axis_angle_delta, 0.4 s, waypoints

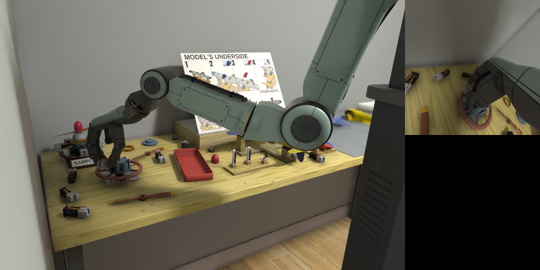R 374 510 876, 4 13 -99, 59 80 13, 15, tips 20 40 148, 31 75 149, 8 73 149, -14 51 68. Camera -414 446 1196, 92 -23 -31, -24 -97 2

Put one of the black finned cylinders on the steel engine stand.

position: 0.0 -0.1 -1.2; rotation: 0.62 0.78 0.03 2.1; gripper: 0.0; thumb: 0.3 3.1 -1.3; index: -0.2 -1.5 -0.6; middle: -0.1 -1.4 -0.7; ring: 0.0 0.0 0.0
